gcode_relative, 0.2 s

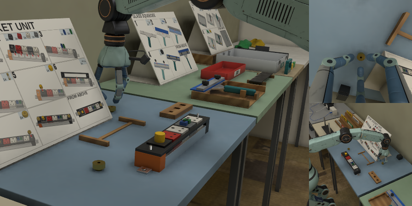R 629 -220 847, 0 0 -100, 16 99 0, 36, tips 0 -26 146, 22 13 147, -22 13 147. Base. Camera 28 750 1145, 42 -87 -26, -89 -45 6

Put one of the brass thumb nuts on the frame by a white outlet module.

G91 G1 X0.1 Y-0.4 Z-0.3 A-0.2 B-0.1 C0.1 S36.0
